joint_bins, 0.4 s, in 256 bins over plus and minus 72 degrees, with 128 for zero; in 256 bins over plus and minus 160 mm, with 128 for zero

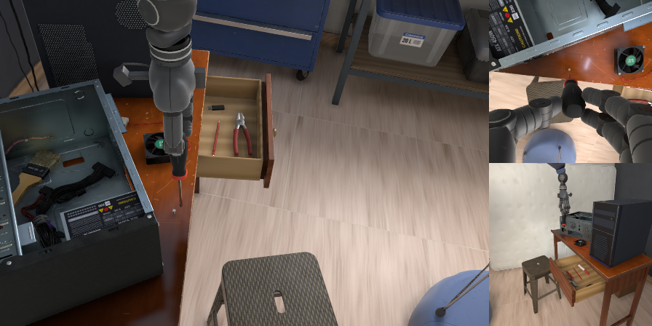R joints 117 57 -126 81 -82 16 -129, 789 -634 915, -3 -2 -100, -52 -85 3, 23, tips 0 -21 174, 15 24 177, -15 25 177. Torso joints 600. Camera 1034 -144 1470, -42 -51 -75, -82 56 8

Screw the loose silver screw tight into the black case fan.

127 127 128 126 128 129 127 13 128 128 128 128 128 128 128 128 128 128
